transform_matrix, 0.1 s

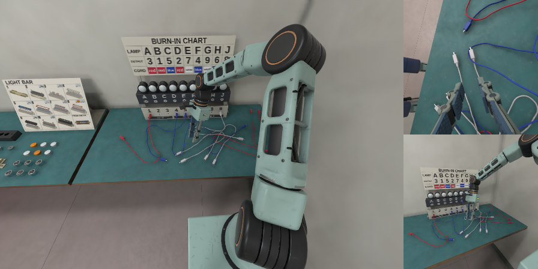R 490 142 109, -23 23 -95, 89 45 -11, 30. Camera -3 130 708, 64 -4 -77, -6 -100 0
matrix: -0.403 0.886 -0.231 0.490 0.863 0.451 0.226 0.142 0.304 -0.108 -0.946 0.109; gripper: 0.030

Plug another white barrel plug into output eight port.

matrix: -0.573 0.755 -0.319 0.469 0.718 0.650 0.248 0.111 0.394 -0.087 -0.915 0.107
